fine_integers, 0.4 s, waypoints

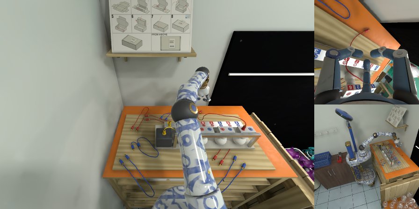R 725 -162 1067, 31 -29 -91, 4 -95 32, 20, tips 0 -18 133, 16 9 133, -15 9 133. Base. Head 0 40. Camera 25 151 1603, 76 0 -64, 0 -100 0
72539,-16211,106690,27937,1296,4302,1983,0,-1784,13256,1569,904,13283,-1509,942,13300,0,0,0,17,7005

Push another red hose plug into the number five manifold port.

77438,-19728,94352,27890,-942,6015,2020,0,-1771,13230,1636,941,13250,-1531,955,13294,1,-2,-2,17,7009
